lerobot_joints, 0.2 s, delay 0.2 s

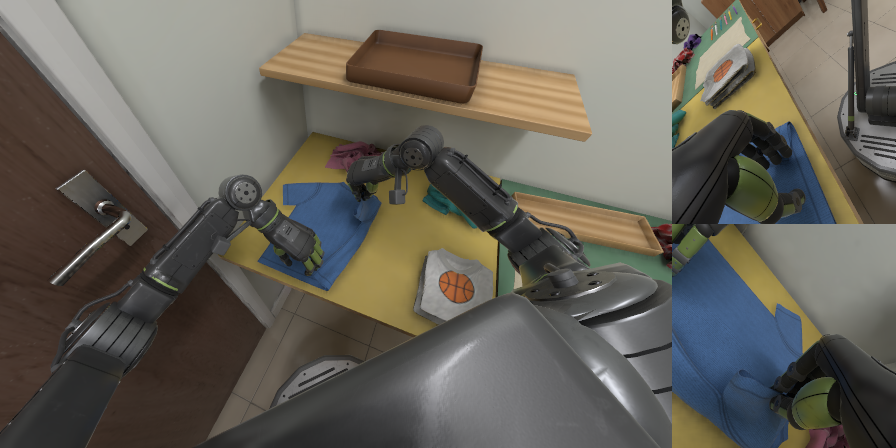R joints 21 48 -17 112 58 -73 -23, 474 -268 91, 14 -13 -98, 67 75 0, 0, tips 15 40 125, 22 50 126, 2 47 125, -12 47 122, -28 49 109. L joints 50 7 -59 80 82 -93 -74, 374 -56 39, -1 0 -100, 71 70 0, 36, tips 15 -21 124, 21 -72 125, 4 -72 125, -13 -73 121, -27 -75 110. Torso joints 367. Base. Head -23 54. Camera 89 -31 586, 54 -23 -81, -39 -92 0
{"right_j1.pos": 21.3, "right_j2.pos": 47.9, "right_j3.pos": -16.9, "right_j4.pos": 111.7, "right_j5.pos": 58.4, "right_j6.pos": -73.1, "right_j7.pos": -22.5, "right_grip.pos": 0, "right_thumb_x.pos": 14.9, "right_thumb_y.pos": 40.0, "right_thumb_z.pos": 124.7, "right_index_x.pos": 22.2, "right_index_y.pos": 50.4, "right_index_z.pos": 125.7, "right_middle_x.pos": 2.3, "right_middle_y.pos": 46.8, "right_middle_z.pos": 125.3, "right_ring_x.pos": -12.5, "right_ring_y.pos": 47.4, "right_ring_z.pos": 121.8, "right_little_x.pos": -28.0, "right_little_y.pos": 48.8, "right_little_z.pos": 108.7, "left_j1.pos": 49.5, "left_j2.pos": 7.1, "left_j3.pos": -58.9, "left_j4.pos": 80.1, "left_j5.pos": 81.7, "left_j6.pos": -93.2, "left_j7.pos": -73.9, "left_grip.pos": 38, "left_thumb_x.pos": 15.2, "left_thumb_y.pos": -20.8, "left_thumb_z.pos": 124.4, "left_index_x.pos": 20.9, "left_index_y.pos": -72.3, "left_index_z.pos": 125.5, "left_middle_x.pos": 4.1, "left_middle_y.pos": -72.1, "left_middle_z.pos": 125.1, "left_ring_x.pos": -12.8, "left_ring_y.pos": -72.7, "left_ring_z.pos": 121.4, "left_little_x.pos": -27.5, "left_little_y.pos": -74.7, "left_little_z.pos": 109.6, "t1.pos": 367.4, "forward.pos": 0.0, "left.pos": 0.0, "turn_left.pos": 0.0, "pan.pos": -23.1, "tilt.pos": 54.1}

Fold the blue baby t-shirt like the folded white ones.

{"right_j1.pos": 27.7, "right_j2.pos": 42.2, "right_j3.pos": -21.7, "right_j4.pos": 100.5, "right_j5.pos": 63.5, "right_j6.pos": -73.9, "right_j7.pos": -31.1, "right_grip.pos": 0, "right_thumb_x.pos": 19.0, "right_thumb_y.pos": 73.7, "right_thumb_z.pos": 107.4, "right_index_x.pos": 18.8, "right_index_y.pos": 30.0, "right_index_z.pos": 115.6, "right_middle_x.pos": 4.8, "right_middle_y.pos": 38.5, "right_middle_z.pos": 120.5, "right_ring_x.pos": -12.5, "right_ring_y.pos": 47.4, "right_ring_z.pos": 121.9, "right_little_x.pos": -27.8, "right_little_y.pos": 48.7, "right_little_z.pos": 108.7, "left_j1.pos": 49.5, "left_j2.pos": 7.1, "left_j3.pos": -58.9, "left_j4.pos": 80.1, "left_j5.pos": 81.7, "left_j6.pos": -93.2, "left_j7.pos": -73.9, "left_grip.pos": 38, "left_thumb_x.pos": 15.2, "left_thumb_y.pos": -20.7, "left_thumb_z.pos": 124.5, "left_index_x.pos": 20.7, "left_index_y.pos": -72.8, "left_index_z.pos": 125.2, "left_middle_x.pos": 4.0, "left_middle_y.pos": -72.0, "left_middle_z.pos": 125.0, "left_ring_x.pos": -12.9, "left_ring_y.pos": -72.7, "left_ring_z.pos": 121.3, "left_little_x.pos": -27.8, "left_little_y.pos": -74.3, "left_little_z.pos": 109.5, "t1.pos": 367.4, "forward.pos": 0.0, "left.pos": 0.1, "turn_left.pos": 0.0, "pan.pos": -23.1, "tilt.pos": 54.1}
